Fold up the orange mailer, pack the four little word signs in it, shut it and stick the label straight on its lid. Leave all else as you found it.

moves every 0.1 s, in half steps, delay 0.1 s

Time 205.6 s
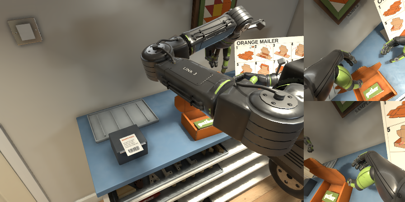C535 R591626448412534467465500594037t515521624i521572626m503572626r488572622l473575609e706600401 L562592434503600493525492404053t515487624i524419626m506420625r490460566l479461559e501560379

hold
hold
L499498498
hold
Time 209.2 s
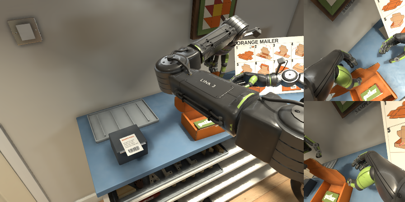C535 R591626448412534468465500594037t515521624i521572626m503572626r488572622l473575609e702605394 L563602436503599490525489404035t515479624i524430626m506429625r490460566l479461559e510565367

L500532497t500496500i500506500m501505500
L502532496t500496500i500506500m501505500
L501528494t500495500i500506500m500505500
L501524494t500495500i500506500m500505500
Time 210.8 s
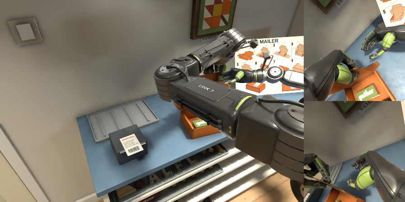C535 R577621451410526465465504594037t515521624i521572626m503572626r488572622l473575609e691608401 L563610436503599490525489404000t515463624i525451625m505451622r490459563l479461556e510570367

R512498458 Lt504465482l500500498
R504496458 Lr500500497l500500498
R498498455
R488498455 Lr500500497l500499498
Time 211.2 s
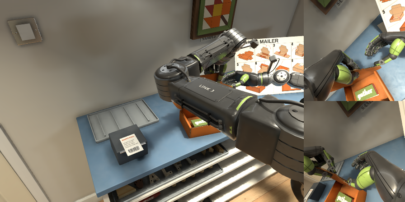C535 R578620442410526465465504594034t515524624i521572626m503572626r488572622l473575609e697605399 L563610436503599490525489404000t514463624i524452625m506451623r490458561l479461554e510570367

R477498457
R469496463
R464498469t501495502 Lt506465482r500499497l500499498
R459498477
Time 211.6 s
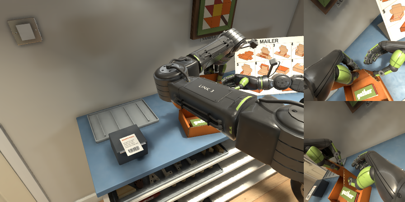C535 R573620435410526465465504594034t514523624i521572626m503572626r488572622l473575609e694610397 L563610436503599490524489404000t514463624i524452625m506451623r490458559l479460552e510570367

R456498487t501495501
R454498498t502498500
R454498508
R458498517
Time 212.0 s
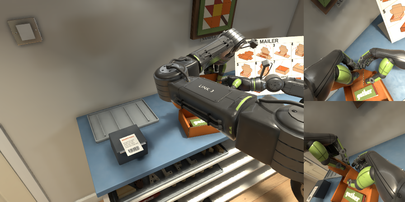C535 R564620435410525465465504593040t515518625i521572626m503572626r488572622l473575609e685616397 L563610436503599490525489404000t514463624i524451625m506451623r490457558l478459551e510570367

R466498524t501502500 Lr499500498l500499500
R480498517t501503500
Rt501504500
Rt501505500
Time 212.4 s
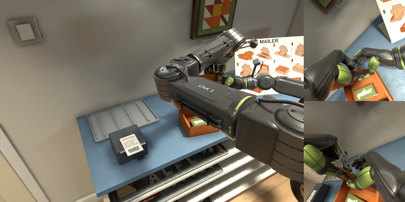C535 R559621438410526465465504593040t515517625i521572626m503572626r488572622l473575609e680616400 L563610436503599490525489404000t514463624i524451625m506451623r489456557l478458551e510570367

Rt501506499
Rt500504499i500494500m501494500r500495500l500494500
R500498497503502500500t500503499
R503496493506504501500i500493500m500494500r500495500l500495500
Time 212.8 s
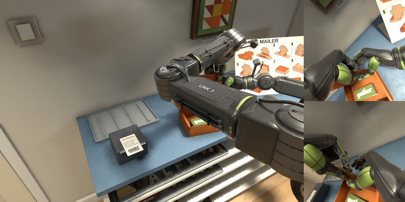C535 R560621438410526466465503594035t515518625i521568626m504568626r488569622l473570609e680616399 L563610436503599490525489404000t514463624i524451625m506451623r489456557l478458551e510570367

R504496492508504501500t500502500i500493500m500494500r500495500l500495500
R504496492508504501500i500493500m500494500r500495500l500495500
R504498492507504503500i500493500m500494500r500495500l500496500
R501498492507504503500i500493500m500494500r500495500l500496500
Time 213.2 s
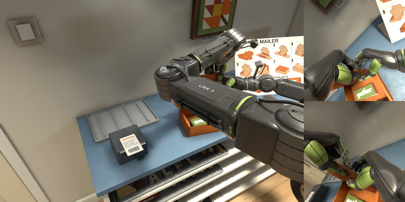C535 R561620437408526470468498595027t515518625i521560626m504560626r488563622l473564609e681619396 L563610436503599490525489404000t514463624i524451625m506451623r489456557l478458551e510570367

R501498492507504503500i500493500m500494500r500495500l500496500
R503496490507504503500i500493499m500494499r500495500l500496500
R503496490507504503500m500494499r500495500l500496500
R501496492507504503500t500509499i500496499m500499500r500490500l500489500
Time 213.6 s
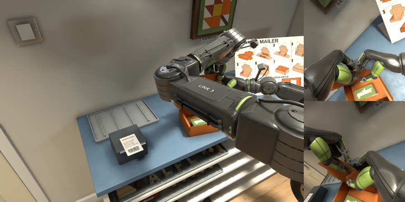C535 R561620436407526474471493595019t515518625i521551625m504553625r488556622l472559609e681622392 L563610436503599490525489404000t514463624i524451625m506451623r489456557l478458551e510570367

R503498493507504503500t501520496i499492497m500498499
R503498490507504503500t502532491i499487494m500496497 Lt507465481m499511494
R503498490508504501500t503533487i498482490m501493495
R503496490507504503500t502526489i497480488r501494497
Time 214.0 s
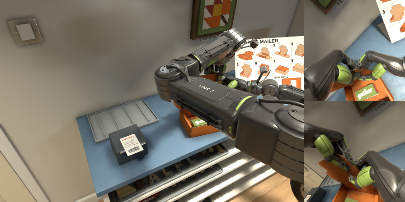C535 R562620435406526478474487596003t516533623i523550625m504550623r488549622l472550609e680625388 L563610436503599490525489404000t516463624i524451625m507451623r489456557l478458551e510570367

Rt502528489i495475487m501491497r501493496l500499500
Rt502527489i496474487m500491497
R500496497502500499500r501495497
hold
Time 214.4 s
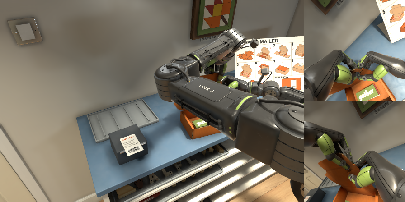C535 R562620435405526480476486596002t516532623i521550625m505549624r488547621l472549609e680626386 L563610436503599490525489404000t516463624i524451625m508451623r489456557l478458551e510570367

hold
Rt501521493i497480491m500494497r501497499
Rt500508498i499493497m500498499r500499500
Rt500499500i500501500m500501500r500501500l500501500
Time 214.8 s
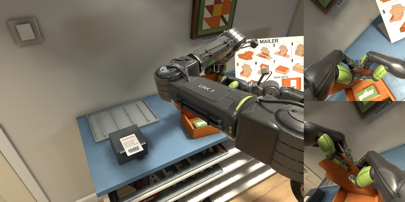C535 R563620435406526480476485596003t516531623i521549625m504548624r488547621l472549609e680626386 L563610436503599490525489404000t516463624i524451625m508451623r489456557l478458551e510570367

Rt500498499i500506501m500504500r500504500l500504500
Rt500496499i500508501m500505499r500505500l499505500
Rt500487500i501519499m500516500r500521500l499519501
Rt499487501i500514499r500519501l500516501
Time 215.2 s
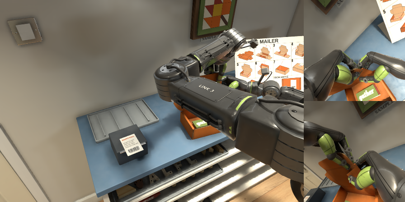C535 R562620434406526480475485596019t516525623i522560626m504557624r487556621l471557609e680626386 L563610436503599490525489404000t516463624i524451625m508451623r489456557l478458551e510570367

Rt499489501m500512501r500512500
Rt499495501i499502500r500504500l501506499
hold
Rt500501501
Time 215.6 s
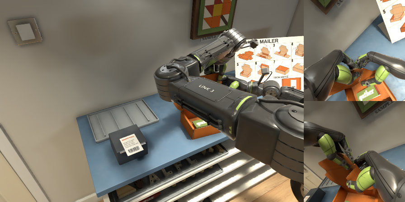C535 R563620434406526480475485596040t515513624i521569625m504568625r488569622l473570609e680626386 L563610436503599490525489404000t516463624i524451625m508451623r489456557l478458551e510570367

R499498498t500503500l500501500
Rt500504500
R510498500t500505500
R523498501t500505500
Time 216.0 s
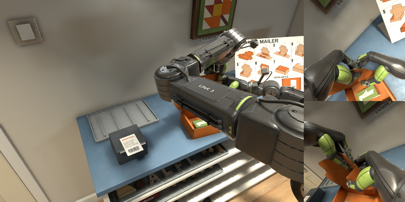C535 R563620435406526480475485596038t515516624i521569625m504569625r487569622l473572609e681626386 L563610436503599490525489404000t516463624i524451625m508451623r489456557l478458551e510570367

R539498504t500505500
R552496508
R563494510t500503500
R571490511
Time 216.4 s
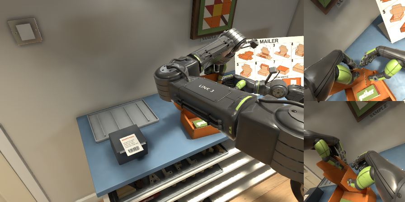C535 R574620437406526480476485596033t515520625i521569625m504569625r487569622l473572609e692619388 L563610436503599490525489404000t516463624i524451625m508451623r489456557l478458551e510570367

R577478512t500503500 Lt505464481i494517492
R572472513t500504500
R545478508
hold
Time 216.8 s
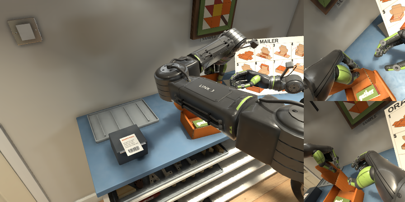C535 R589615439406526480475485596030t515524625i521569625m504569625r487569622l473572609e706604390 L563610436503599490525489404000t516463624i525451625m508451623r489456557l478458551e510570367

hold
hold
hold
hold
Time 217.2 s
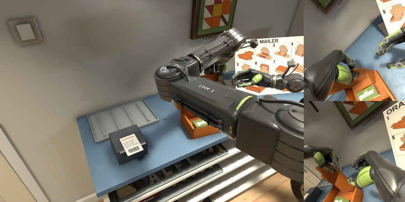C535 R588615439406526480475485596029t515525625i521569625m504569625r487569622l473572609e706604391 L563610436503599490525489404000t516463624i525451625m508451623r489456557l478458551e510570367

hold
R499498496
hold
hold
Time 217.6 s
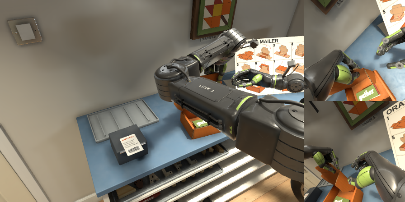C535 R588615439406526480475485596029t515525625i521569625m504569625r487569622l473572609e707604390 L563610436503599490525489404000t516463624i525451625m508451623r489456557l478458551e510570367

hold
Lt504468484i495512495m497509495
Lt502483494i499498500m498502498r500501502l500501501
Lt500507502i501474504m501479505r500506526l503506512
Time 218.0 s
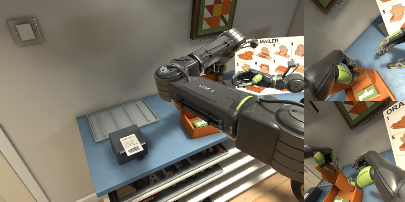C535 R588615439406526480475485596029t515525625i521569625m504569625r487569622l473572609e707604390 L563610436503599490525489404000t516463624i525450626m504451623r489456557l478458551e510570367

Lt499536502i500453501m499456505r498482558l503501538
Lt498541501i497454499m499454503r496449561l498471554
Lt500538497m498465497r498437535l487436538
Li496486497r500459507l491443514
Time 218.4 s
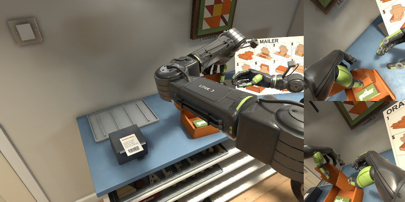C535 R588615439406526480475485596029t515525625i521569625m504569625r487569622l473572609e707604390 L563610436503599490525489404085t514502626i523402627m504402627r486415624l473432610e510570367

Lt501510498i498492498m500492498l496466494
Li499494498r500490498l501488495
R498490497500500493500t500496500i500503500m500504501r500504500l500504500 L503488490504508499500t500488501i500510500m500511500r500508499l503508503
R495476496499500478500e497498507 L508470480511524502500i500514501r500510499l503510504
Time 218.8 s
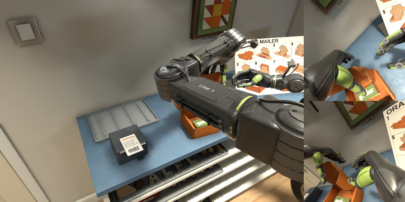C535 R588615439406528480475486596031t515524625i521570625m504569625r487570622l473572609e706604390 L564609435503600491523490403095t516508624i521399625m504397626r487399622l472402606e509570366

R493464493500500468500t500497500i500503500m500503500 L507438478512526504500t499487500i500512500m500511500r500510499l501511504e479468488
R495460493500500466500 L504404485t499489500i500510500m500511500r500511500l500512501e490448497
R497464495501500467500 L485406486502504499500t500488500i500511500m500512500r500512500e489452495
R496464498503500466500 L452446477t500487500i500511500m500512500r500512500l499506499e467476474
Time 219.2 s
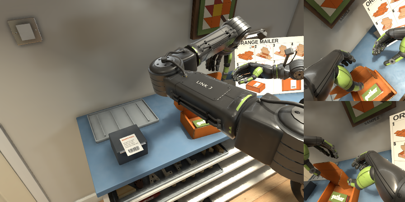C535 R588608439415549480473492596036t515521625i521573625m504572625r487573622l473575609e705601395 L564593432501600497511497401061t515491625i521416626m504413626r488416622l473421610e506561364

R495464496502500464500 L426480471500500497500t500489500i500511500m500512500r500511500l499500499
R492464496500500466500 L417492468501498492500t500492500i500505500m500507500r500505500l500502500
R494466495500500466500 L417498468503494483500t500498500i500504500m500506500r500504500l500503500
R495466496500500466500 L418504470506492474500t500501500m500501500r500502500
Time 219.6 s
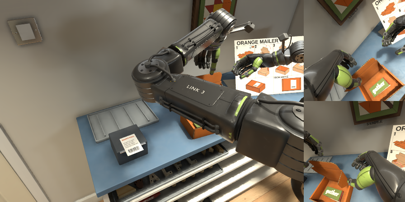C535 R587602439430569480472499596036t515521625i521573625m504572625r487573622l473575609e698595405 L547590426507600498513497401040t515480625i521426626m504425626r488425622l473423610e493563352

R491466494502500464500 L416508471509490467500t500494499i500506499m500503499
R483470493503498466500 L416510471511488463500t500498500i500501500m500502500
R466472490507494468500 L415512469511488463500t500494499i500503499m500503499
R445478485510492469500 L415512469509488464500t500501500i500498500m500501500
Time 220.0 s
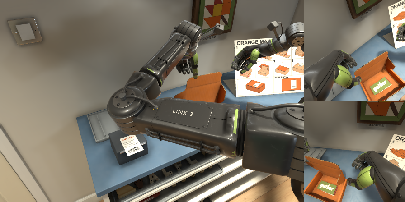C535 R584596438450584481470504595036t515521625i521573625m504572625r487573622l473575609e684590416 L530593421532594507520500402034t515477624i521429625m504428625r488427622l472424610e482572331

R434484483513490469500 L416512471508488463500e474520408
R431486482513490469500 L416512471510490461500m500499500e481516411
R433486481514490471500 L430524481511492463500
R432484480514490471500 L454546493512494462500
